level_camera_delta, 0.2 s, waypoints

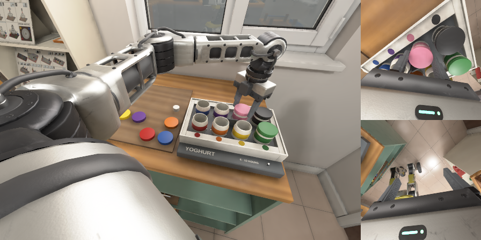R 395 160 -100, 0 100 0, 70 0 -72, 110. L 229 338 394, 0 100 0, 51 0 -86, 57. Base. Head 46 45. Camera 445, 0 71 70, 100 0 0

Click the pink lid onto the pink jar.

R500500500 L500502500500500500512 B500500500
